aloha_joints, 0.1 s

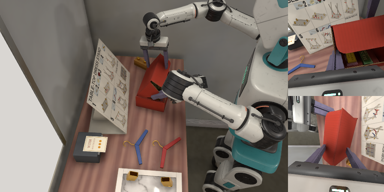R joints 101 11 -103 56 -70 94 -56, 547 -99 191, -15 -3 -99, 98 15 -15, 86. L joints 105 1 -129 114 43 -80 134, 504 36 110, 77 10 -63, 10 -99 -2, 2. Torso joints 398. Base. Camera 238 754 1066, 26 -57 -78, -91 -41 0
[1.829, 0.023, -2.253, 1.986, 0.754, -1.403, 2.341, 0.02, 1.762, 0.195, -1.802, 0.971, -1.223, 1.648, -0.974, 0.67, 0.398, 0.000, 0.000, 0.000]

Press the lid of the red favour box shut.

[1.832, 0.029, -2.249, 1.985, 0.759, -1.396, 2.334, 0.00, 1.726, 0.149, -1.808, 0.865, -1.226, 1.657, -1.032, 0.67, 0.398, 0.000, 0.000, 0.000]
